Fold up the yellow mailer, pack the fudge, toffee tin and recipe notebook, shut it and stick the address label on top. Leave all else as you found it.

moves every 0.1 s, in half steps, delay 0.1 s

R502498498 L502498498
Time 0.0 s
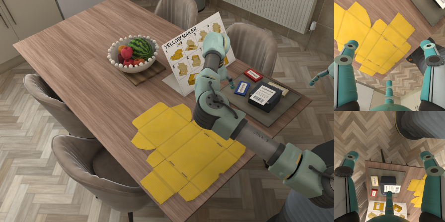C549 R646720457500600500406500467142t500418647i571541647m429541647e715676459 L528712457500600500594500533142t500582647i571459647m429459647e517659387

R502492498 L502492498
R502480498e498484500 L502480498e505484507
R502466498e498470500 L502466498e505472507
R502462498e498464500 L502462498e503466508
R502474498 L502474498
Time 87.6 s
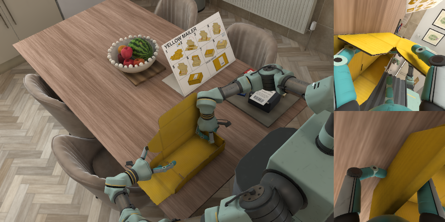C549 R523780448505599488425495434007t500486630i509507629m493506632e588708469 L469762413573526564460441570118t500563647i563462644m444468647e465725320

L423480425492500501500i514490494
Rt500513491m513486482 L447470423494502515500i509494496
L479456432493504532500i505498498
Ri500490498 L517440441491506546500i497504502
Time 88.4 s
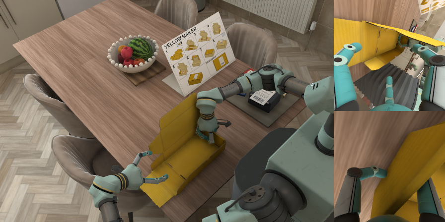C549 R523780448505599488426495433006t500486630i508508628m494507632e588708469 L464748392559558556485439578117t500565647i561464645m444468647e459706298

L527466480
hold
hold
L502498500500500500500
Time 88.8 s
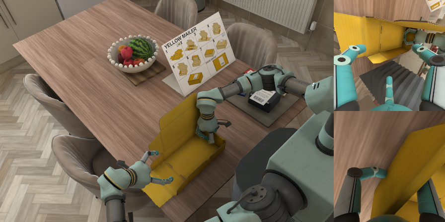C549 R523780448505599488426495433006t500486630i508508628m494507632e588708469 L468743388551568553497440580113t500565647i556467646m444468647e459698290

hold
hold
hold
hold
L504496499
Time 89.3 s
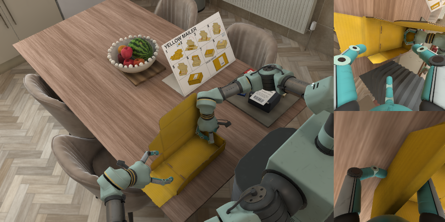C549 R523780448505599488426495433006t500486630i508508628m494507632e588708469 L468743388550568553497440580113t500565647i556467647m444468647e459698290

L506496501
hold
L506496499
hold
hold
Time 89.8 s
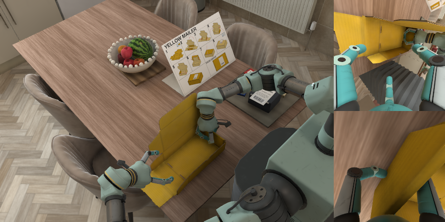C549 R523780448505599488426495433006t500486630i508508628m494507632e588708469 L468742388551568553497440580113t500565647i556467647m444468647e459698290

hold
Lt500497501i499501501m501501501
Lt500477506i493503504m507504504
Lt500452506i476512509m523514509
Lt500431496i462518507m535521508
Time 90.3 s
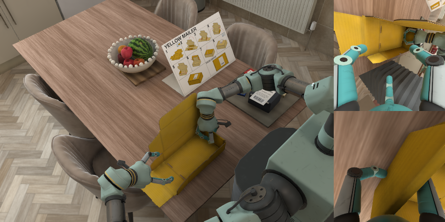C549 R523780448505599488426495433006t500486630i508508628m494507632e588708469 L468742388551568553497440580101t500552651i553469649m447469649e459698290

Lt500424477i465517505m535521504
Li476511501m523514501
Lt500472484m512507499
Lt500494496m505503499
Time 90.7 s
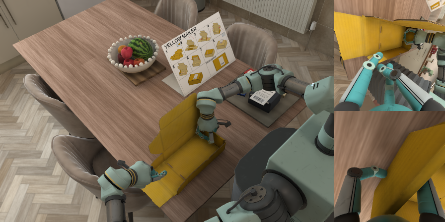C549 R523780448505599488426495433006t500486630i508508628m494507632e588708469 L468742388551568553497440580033t500471633i518485656m481490656e459698290

Lt500504503i495504494m506503494
Lt500514509i496506479m505502480
Lt500522512i500504462m503501462
Lt500525511i507500460m495497462
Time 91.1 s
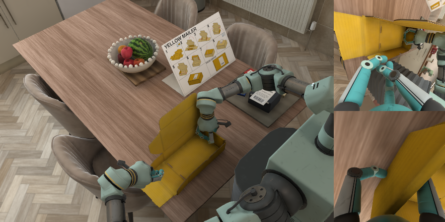C549 R523780448505599488426495433006t500486630i508508628m494507632e588708469 L468742388551568553497440580013t500477637i508493643m492496644e459698290

Lt500521509i506497475m493495475
Lt500517509i501497487m498495486
Lt500507503i502498494m497497494
Lt500503501i502499496
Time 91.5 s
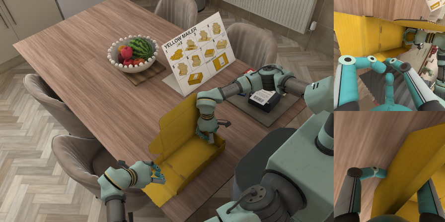C549 R523780448505599488426495433006t500486630i508508628m494507632e588708469 L468742388551568553497440580009t500498646i515492612m485491612e459698290

Rt500510494i494493493m513489486 L522498509499500504500m499499497
Ri495494494m512490487 L563500527498502511500
Rt500509495i496494495m511490488 L608502546497502517500m500500499
Rm511491488 L635504558495502521500
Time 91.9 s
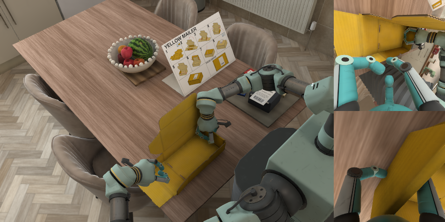C549 R523780447505599488426495433006t500486630i508508628m494507632e588708469 L474743391549571552499441581009t500500647i517491608m484490609e459698290

Rt500508495 L643502560496502523500
Ri497495495m510491489 L643504560497502523500
L641504561497502521500
L641506561497502521500
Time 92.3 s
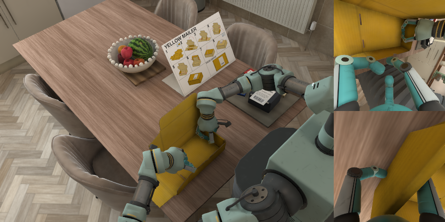C549 R523780448505599488426495433006t500486630i508508628m494507632e588708469 L497745401539578549508444582009t500500647i517491608m484490608e457703302

L639508561496502523500
L635516562496502525500
L629530563496502525500
L619546562496502525500
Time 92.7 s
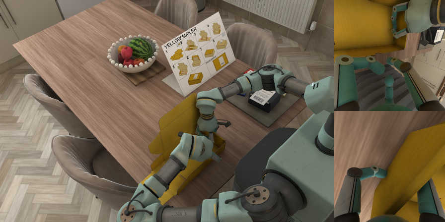C549 R523780448505599488426495433007t500486630i508508628m494507632e588708469 L521747412529584546517448584009t500500647i517491608m484490608e458710329

L602560557496502525500
L569570542497502519500
L537568527498502512500
L509554517
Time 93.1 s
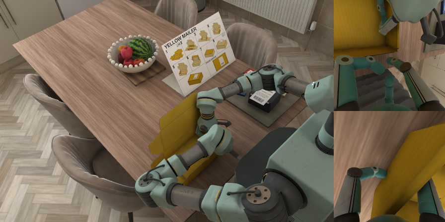C549 R523780448505599488426495433007t500486630i508508628m494507632e588708469 L536758422519588543524453585009t500500647i517491608m484490608e468715355

L492532515
L483512519
R502496498500500500500 L481500519
L484498515
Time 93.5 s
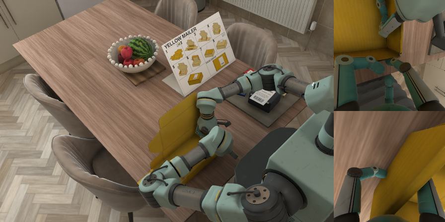C549 R523780448504599488426495433007t500486630i508508628m494506632e588708469 L536764425518589543526454585012t500497645i517491608m484490608e471719356

R505494491t500508495i498495497 Lt500505503
Li499499500
Lt500507504
Lt500508504
Rt500511493i495493495m514490486 L496496503t500509505
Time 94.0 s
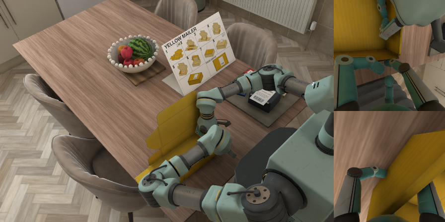C549 R523780449504599489425496433007t500486631i507508628m493506632e588708469 L535763425518589543526454585013t500494644i517491608m484490608e471718356

Rt500512492i494492494m515490484 L504486497t500510505
Rt500515491i492491493m517488483 L507472493500494498500t500511506
L508458497499488494500t500512505
L505454503498478490500t500509504i500499501
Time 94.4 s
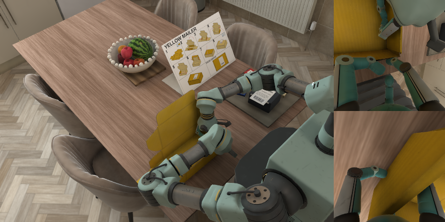C549 R523780448505599488426496433006t500486631i507508628m494507632e588708469 L535761425517589543524454585010t500501648i516491608m484490608e470717357

L502464510498470486500
L500478514497462482500t500503501
L499490516497454478500t500501500
Ri491491491 L501494516494446477500t500495498e511516504
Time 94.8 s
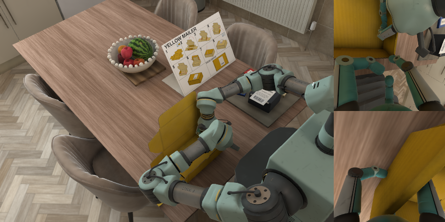C549 R523780448505599488426496433006t500487631i507508628m495507632e588708469 L536756427517588545504454589014t500507650i516490608m484490608e471716359

L501496518494438473500t500493497e510506511
L501498522493434471500e505490517
L500500524493430469500e501482520
L500502524493432471500e503484520
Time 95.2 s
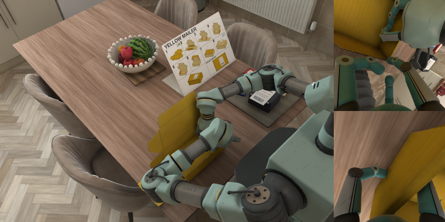C549 R523780448505599488426496433006t500487631i507509628m495507632e588708469 L535756430514587547464460584010t500501647i516490608m484490608e473718360

L501512520494440473500e507492517
L501520516495454479500e506496511
L501524508496472488500e501498506
L500524502e498498500
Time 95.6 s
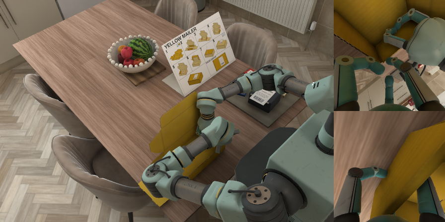C549 R523780448505599488426496433006t500487631i507508628m495507632e588708469 L535758434511587549433471568010t500498646i516490608m484490608e473716364

L500526498e500502498
L499530496t500504503e499504494
L501536494e499508492
L501540492e501510494
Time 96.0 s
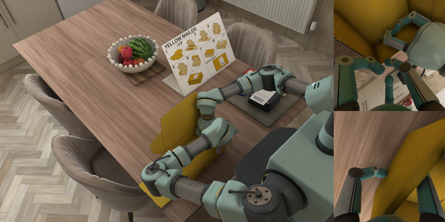C549 R523780448505599489426496433006t500487631i507508628m495507632e588708469 L535759435511586550430471565013t500495643i516490608m484490608e473714364

Lt500506505e503514493
L503540491t500507505
Lt500508506
L503538491494500501500t500509506
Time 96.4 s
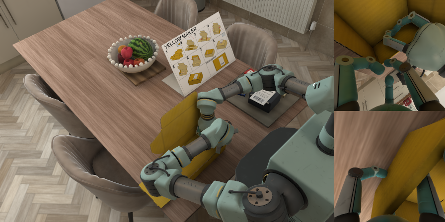C549 R523780448505599489426496433006t500487631i507508629m495507632e588708469 L534759435511585551430470565013t500494642i516490608m484490608e472713364

Lt500511508
Lt500512508
Lt500513509
L503540491t500513509
L503544491t500514510
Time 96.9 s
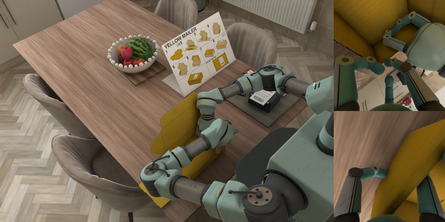C549 R523780448505599489426496433006t500487631i507508629m495507633e588708469 L535759435511585551430470565013t500495642i516490608m484490608e472713364

L503548491e506516497
Lt500515510
Lt500517510
Lt500518510
